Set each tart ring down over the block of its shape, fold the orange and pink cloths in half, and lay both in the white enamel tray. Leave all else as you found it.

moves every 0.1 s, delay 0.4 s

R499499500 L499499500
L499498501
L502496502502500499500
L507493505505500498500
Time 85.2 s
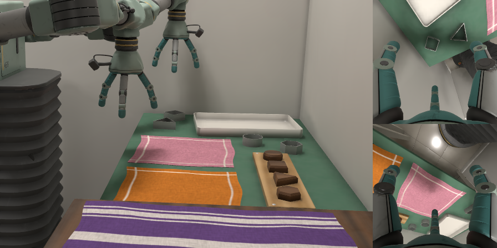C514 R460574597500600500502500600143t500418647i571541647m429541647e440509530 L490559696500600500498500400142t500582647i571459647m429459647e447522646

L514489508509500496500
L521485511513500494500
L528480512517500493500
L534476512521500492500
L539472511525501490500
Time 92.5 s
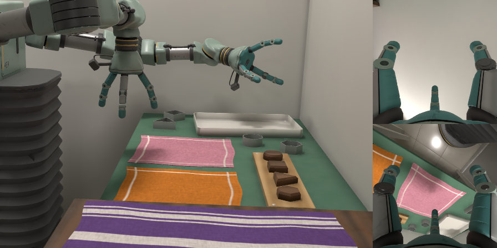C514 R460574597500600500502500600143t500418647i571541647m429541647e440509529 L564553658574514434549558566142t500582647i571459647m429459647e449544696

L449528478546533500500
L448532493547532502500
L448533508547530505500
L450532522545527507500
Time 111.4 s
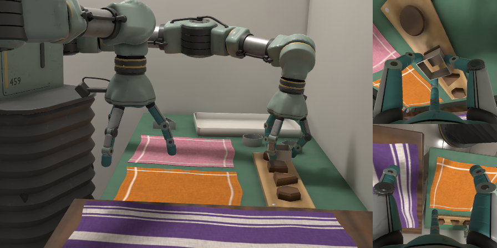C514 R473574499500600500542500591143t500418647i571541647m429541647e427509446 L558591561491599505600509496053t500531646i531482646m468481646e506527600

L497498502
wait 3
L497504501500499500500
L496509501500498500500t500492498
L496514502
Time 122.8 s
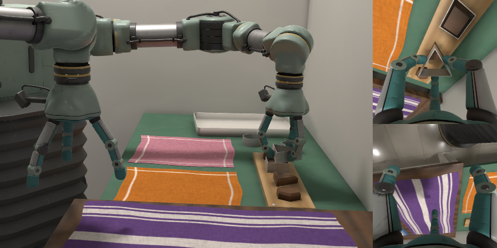C514 R452573466500600500564500577143t500418647i571541647m429541647e394509426 L556585539500600500554500584036t500527646i523487646m478487646e517524597

hold
hold
hold
hold
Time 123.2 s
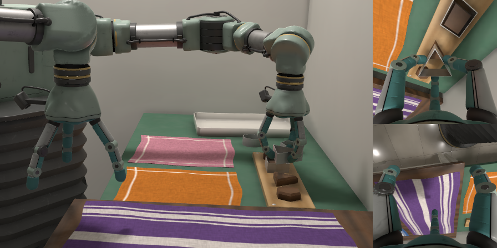C514 R452574465500600500564500577143t500418647i571541647m429541647e394509426 L556585538500600500554500584036t500527646i523487646m478487646e517524597

L498505500
L499511501
L499517502
L500518502500499500500
L499519501
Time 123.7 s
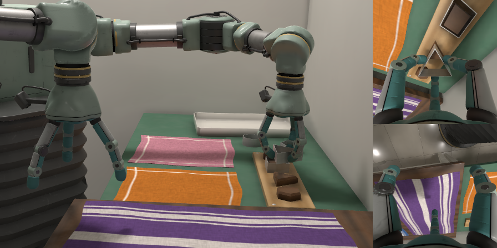C514 R452574465500600500564500577143t500418647i571541647m429541647e394509426 L556586538500600500554500584036t500527646i523487646m478487646e517524597

L499519500
L498518500
L499517500
L499511500
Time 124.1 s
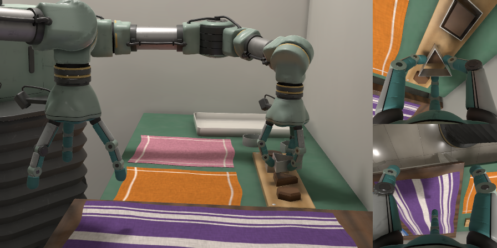C514 R452574465500600500564500577143t500418647i571541647m429541647e394509426 L556592539500600500553500585036t500527646i523487646m478487646e517527597

hold
hold
hold
Lt500491497i490507496m511506496
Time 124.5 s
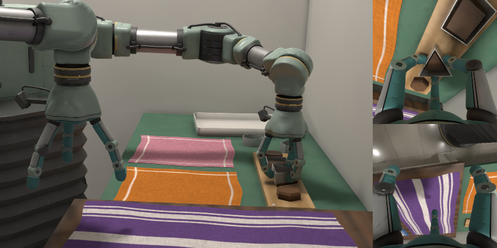C514 R452574465500600500564500577143t500418647i571541647m429541647e394509426 L556599539500600500553500585036t500527646i523487646m478487646e517531597

L498497500t500497499i496502499m504502499
Lt500501500i501500500m499500500
L498494501t500502500i502499500m498499500
L498484502t500503500i503498500m497499500
L498472507t500504500i503498500m497498500
L496463525t500512500i510494500m488493500
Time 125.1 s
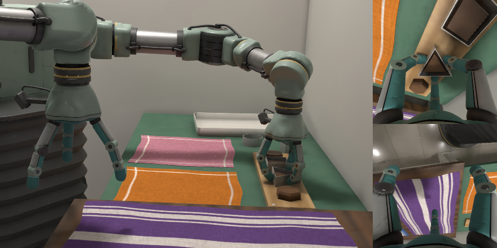C514 R452574465500600500564500577143t500418647i571541647m429541647e394509426 L556599538500600500553500585039t500528646i524486646m477487647e517531597

L494462546t500520500i517490500m482489500
L492472566t500518500i517490500m483490500
L491484577
L491494582
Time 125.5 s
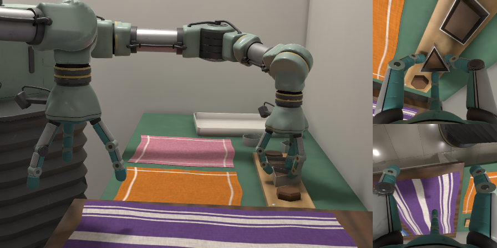C514 R452574465500600500564500577143t500418647i571541647m429541647e394509426 L556592541500600500553500585049t500534646i528484646m472484647e517527600

L491498583i502499500
L491499583
L490499583
L490499583
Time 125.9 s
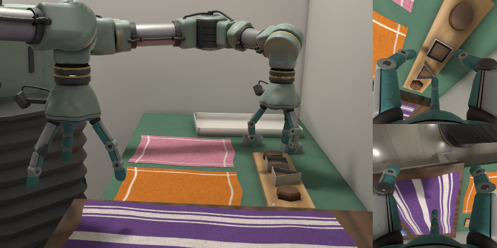C514 R452574466500600500564500577143t500418647i571541647m429541647e394509426 L555585565500600500553500585086t500551646i544474647m456475647e512524621

L490501583
L490502582
L491503579
L493503566
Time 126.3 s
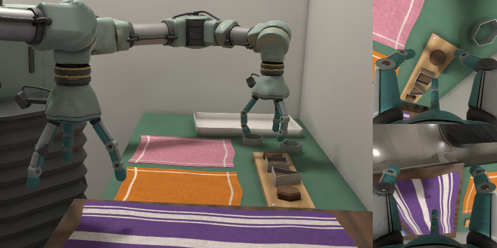C514 R452574465500600500564500577143t500418647i571541647m429541647e394509426 L553585593500600500553500585087t500552646i545474647m456474647e501526642

L494502549
L496500528
L497499513
hold
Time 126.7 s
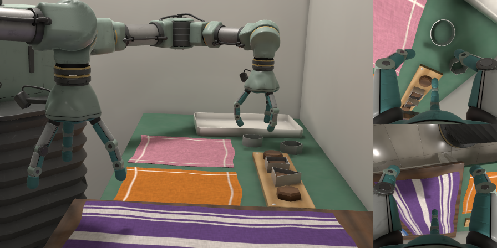C514 R452574466500600500564500577143t500418647i571541647m429541647e394509426 L551587620500600500553500585087t500552646i545474647m456474647e490529655

hold
hold
L497508501t500495500i496502500m504502500
L494518502
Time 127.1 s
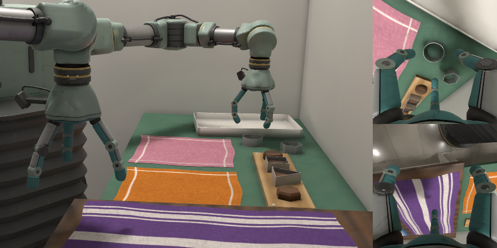C514 R452574465500600500564500577143t500418647i571541647m429541647e394510426 L551587627500600500553500585087t500552646i545474647m456474647e487530658

L494527502t500495500i496503500m504502500
L494530501t500495500i496503500m504503500
L497528501t500495500i496503500m504503500
L497525501t500495500i496502500m504503500
L499516500t500495500i496502500m505502500
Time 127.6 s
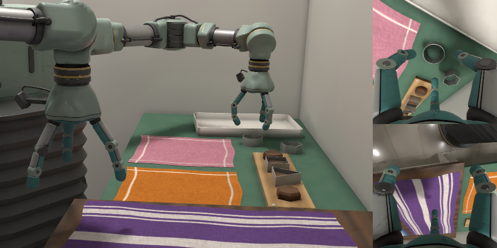C514 R452574465500600500564500577143t500418647i571541647m429541647e394510426 L550591628500600500553500585080t500548646i542476647m458476647e486530659

Lt500496500i496502500m505502500
Lt500496500i496502500m505502500
Lt500496500i496502500m505503500
Lt500496500i496502500m505503500
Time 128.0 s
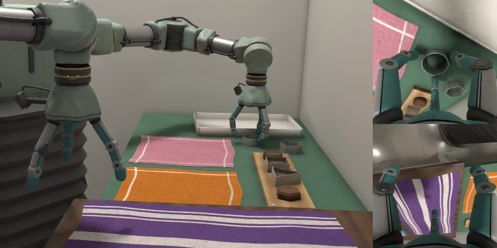C514 R452574465500600500564500577143t500418647i571541647m429541647e394509426 L549601628500600500553500585070t500542646i538478647m463479647e487531659

Lt500496500i496503500m505503500
Lt500499501i496503500m501501500
Lt500501500i499501500
Lt500495499i494503499m507504498
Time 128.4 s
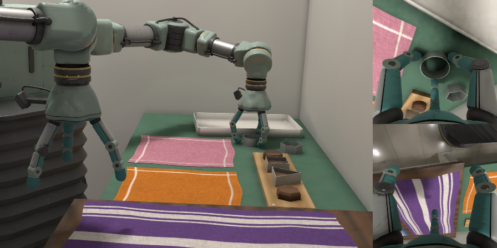C514 R452574465500600500564500577143t500418647i571541647m429541647e394509426 L549602628500600500553500585059t500537646i534481647m468481647e487531659

Lt500490497i489506496m513508495
L499492500t500486496i484509494m517510493
L498481499m516510494
L500467492
L502454481
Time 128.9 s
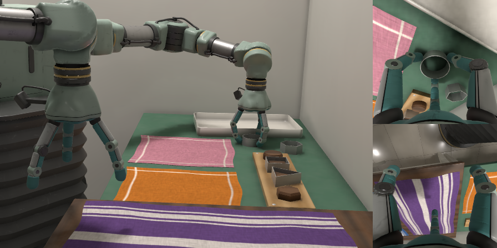C514 R452574465500600500564500577143t500418647i571541647m429541647e394509426 L549602628500600500553500585054t500535647i531482647m470483647e487531659

L507454464
L511465447
Re502501501 L514480435e535489464
L515491429
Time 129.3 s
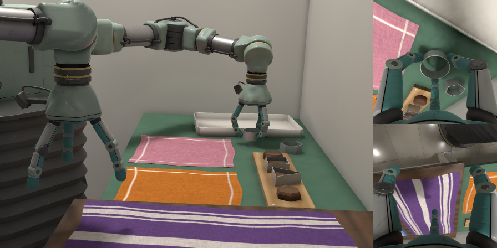C514 R452574466500600500564500577143t500418647i571541647m429541647e394510426 L550594626500600500553500585053t500535646i530483646m471483646e487530658

L514497429
L513502431
L511509442
L507515459
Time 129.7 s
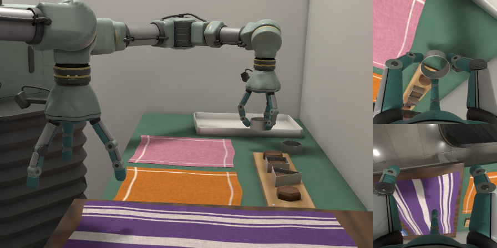C514 R452574465500600500564500577143t500418647i571541647m429541647e394510426 L554585606500600500553500585053t500535646i530483646m471483646e497527648

L503515477
hold
L499502497
hold
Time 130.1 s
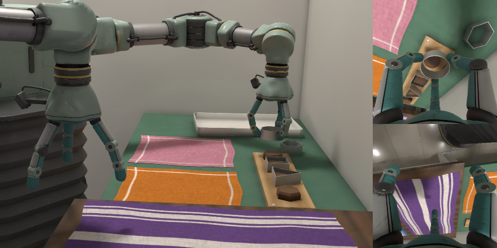C514 R452574465500600500564500577143t500418647i571541647m429541647e394510426 L557588586500600501553500585053t500535646i530483646m471483646e506526634

hold
hold
L498504499
L498509499
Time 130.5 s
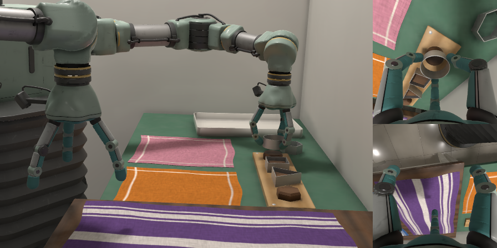C514 R452574466500600500564500577143t500418647i571541647m429541647e394509426 L558591583500600500553500585053t500535646i530483646m471483646e507527632

L498514500
L498514500
L498514500
L498513500
L499509500
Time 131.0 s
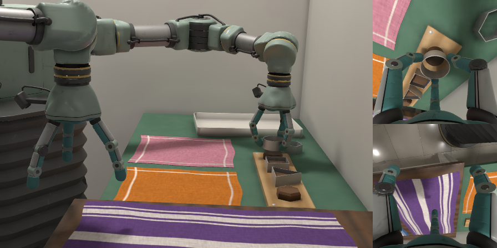C514 R452574465500600500564500577143t500418647i571541647m429541647e394510426 L557593583500600500553500585053t500535646i530483646m471483646e507528632

L499504500
hold
hold
Lt500494498i492504498m508504498
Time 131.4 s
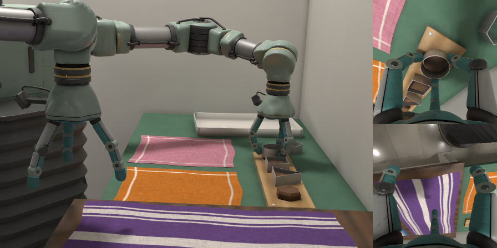C514 R452574465500600500564500577143t500418647i571541647m429541647e394510426 L557598583500600500553500585053t500535646i530483646m471483646e507530632

L499497500t500499500i499500500m501500500
Lt500502500i501499500m499499500
L499495500t500503500i502499500m498499500
L499487500t500504500i503499500m497499500
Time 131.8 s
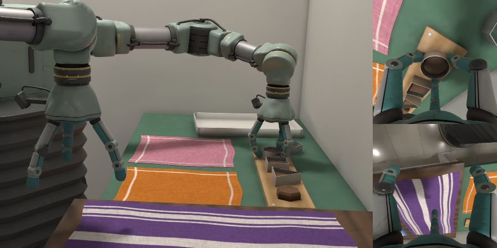C514 R452574465500600500564500577143t500418647i571541647m429541647e394510426 L557599583500600500553500585053t500535646i530483646m470483646e507530632

L500478503t500507500i507496500m493496500
L506466512500496500500t500512500i511494500m488493500
L513461525500492500500i509494500
L523468540500487500500
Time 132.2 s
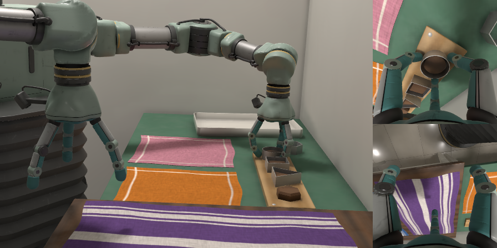C514 R452574465500600500564500577143t500418647i571541647m429541647e394510426 L558598583500600500553500585059t500538646i533481647m468482647e507529632

L529482551500484500500
L532495555500483500500
L531501554500483500500
L525503544500486499500
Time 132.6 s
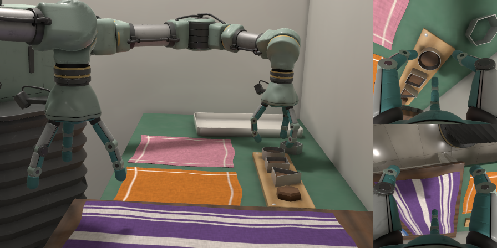C514 R452574465500600500564500577143t500418647i571541647m429541647e394510426 L562587590500600500547500588082t500550646i542476647m457475647e506526634

L518502532501489499500
L509501518
L503499508
hold
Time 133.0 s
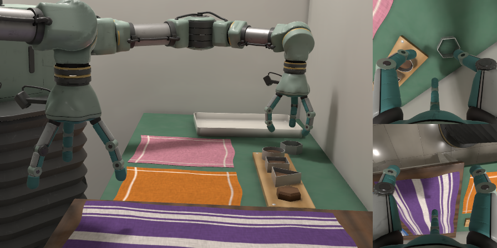C514 R453574466500600500564500577143t500418647i571541647m429541647e394510426 L573586607499600499529501596084t500550646i543475647m456475647e507526632

hold
L499498500
hold
hold
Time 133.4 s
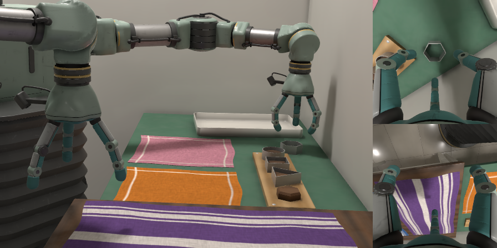C514 R452574465500600500564500577143t500418647i571541647m429541647e394510426 L576587612500600500523500597084t500550646i543475647m456475647e508526630

hold
L496508500t500495500i496503500m504502500
L495519501
L494528501t500495500i496503500m504502500
L496530500t500495500i496502500m504503500
L497528500t500495500i496502500m504503500
L498524500t500495500i495502500m504503500
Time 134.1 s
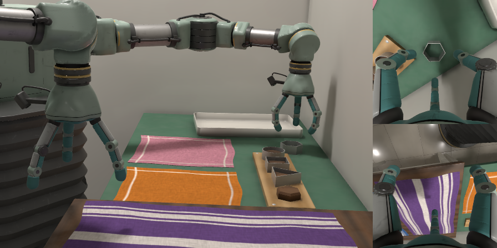C514 R452574465500600500564500577143t500418647i571541647m429541647e394510426 L576589612500600500524500597080t500548646i542476647m458476647e508527631

L498515500t500495500i496502500m505502500
Lt500495500i496502500m505502500
Lt500495500i496503500m505502500
Lt500495500i496503500m504503500
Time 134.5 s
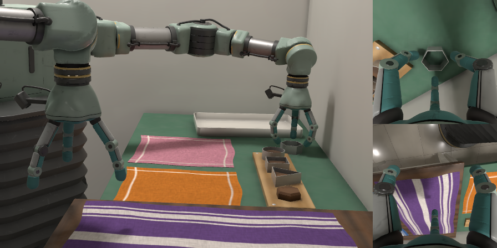C514 R452574466500600500564500577143t500418647i571541647m429541647e394510426 L575599612500600500524500597069t500542646i537479647m462479647e508532631

Lt500495500i496503500m504503500
Lt500495500i495502500m504503500
Lt500500501i495502500m505503500
Lt500501500i500500499m505502500
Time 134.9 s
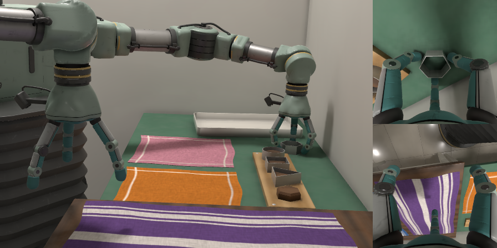C514 R452574465500600500564500577143t500418647i571541647m429541647e394510426 L575602612500600500523500597058t500536646i533481647m468481647e508532631

Lt500495498i495504498m506503498
Lt500489496i489507496m511505496
L498491499t500485495i483509494m515508494
L498477498t500487496i483509494
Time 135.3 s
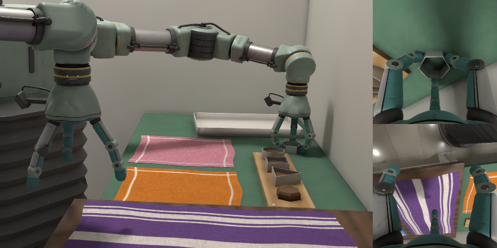C514 R452574465500600500564500577143t500418647i571541647m429541647e394510426 L575602612500600500523500597051t500533647i530483647m471484647e508532631

Re502500501 L496462488500501500500m514509494e501482498
L493451472500503500500i484510494
L489455451500505500500
L486469434500506500500
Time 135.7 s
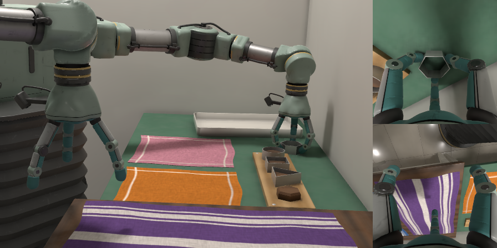C514 R452574465500600500564500577143t500418647i571541647m429541647e394510426 L575601612500600500523500597049t500531646i530483646m473484646e508532631

L485485423500507500500
L484494418500508500500
L484497416500508500500
L483498416500508500500
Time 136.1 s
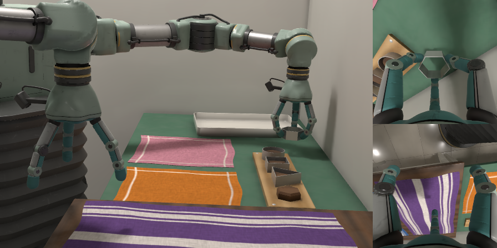C514 R452574466500600500564500577143t500418647i571541647m429541647e394509426 L573587602500600500527500596048t500531646i529483646m473484646e508525629

L483498416500508500500
L483498416499508500500
L483498416499508500500
L483499417499508500500
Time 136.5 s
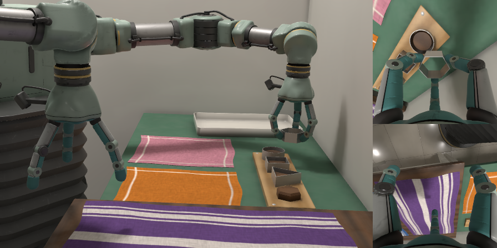C514 R452574465500600500564500577143t500418647i571541647m429541647e394509426 L568585575500600501535499593048t500531646i529483646m473484646e513524617

L483500418500508500500
L483501419500508500500
L485506430500507500500
L489514449
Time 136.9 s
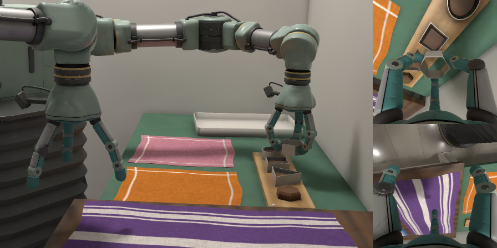C514 R452574465500600500564500577143t500418647i571541647m429541647e394509426 L561585546500600500544500590048t500531646i529483646m473484646e517524599

L493516471
L496511487499501499500
hold
hold
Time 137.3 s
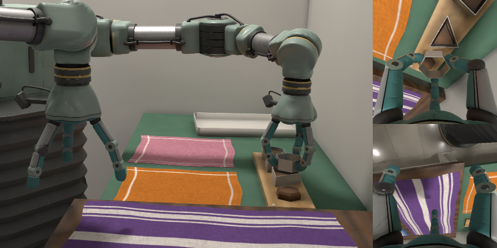C514 R452574465500600500564500577143t500418647i571541647m429541647e394509426 L556587521500600501552500585048t500531646i529483646m473484646e516525578

L499498501
hold
hold
hold
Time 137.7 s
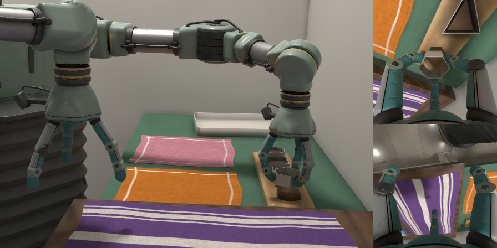C514 R452574465500600500564500577143t500418647i571541647m429541647e394509426 L554591515500600500553500585048t500531646i529483646m473484646e516528575

hold
hold
L498497501
hold
L499498501
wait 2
L500503502
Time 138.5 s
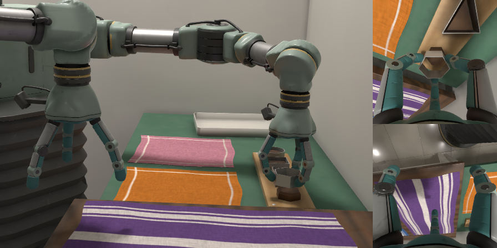C514 R452574465500600500564500577143t500418647i571541647m429541647e394509426 L555591515500600500553500585048t500531646i529483646m473484646e516527575

L502508503
L502513504
L501515502
L499516501
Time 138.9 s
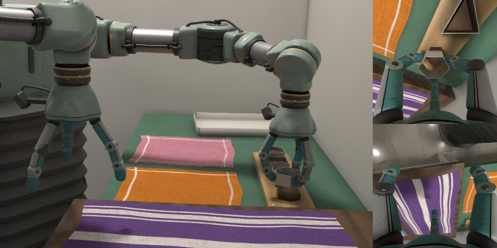C514 R452574465500600500564500577143t500418647i571541647m429541647e394509426 L555591516500600500553500585048t500531646i529483646m473484646e516528575

L498514500m513510494
L498509501
hold
hold
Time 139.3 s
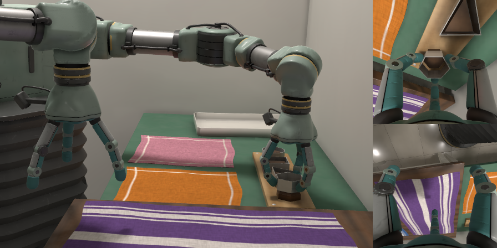C514 R452574465500600500564500577143t500418647i571541647m429541647e394509426 L556595516500600500553500585048t500531646i529483646m473484646e516531575

hold
R498499500t500504500i497498500m503498500 L499498500t500491497i489508496m511507496
Rt500512500i490494500m510494500 Lt500497499i496503499m504502499
R498499499i490494500m510494500 L499497500t500501500i501500500m499500500
